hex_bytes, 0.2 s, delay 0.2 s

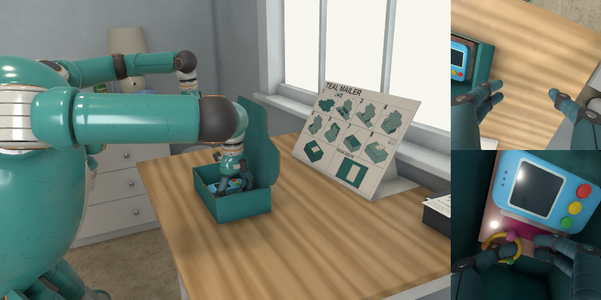R -3 506 957, 1 100 0, 72 -1 69, 22, tips 0 -21 129, 12 18 131, -12 18 131. L -133 371 1205, 1 100 1, -59 0 81, 74, tips 0 46 145, 12 -45 147, -12 -45 147. Base. Camera 524, -2 34 94, 100 7 0

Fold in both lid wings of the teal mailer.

7FF800734800800800D3C800815800800800800800800800800800800800800800691800800800800800800800800800800800800
